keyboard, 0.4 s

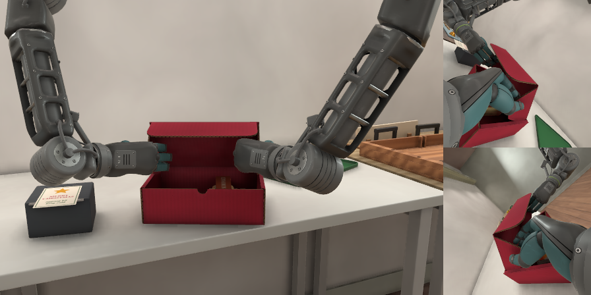R -155 198 834, 11 22 97, 99 0 -11, 26, tips 15 26 124, 20 67 125, 4 67 125, -13 68 122. L 73 195 828, 14 22 97, 98 10 -16, 0, tips 16 -37 124, 20 -50 125, 5 -49 124, -12 -46 121. Base. Camera 1145, 0 22 97, 100 1 0

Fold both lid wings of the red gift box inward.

R> a13 r8 s31 e21 j1 z4 thumb 0 -3 0 index 0 3 0 middle 0 4 0 ring 0 3 0 L> thumb -1 0 0 index 0 -1 1 ring 0 1 -1
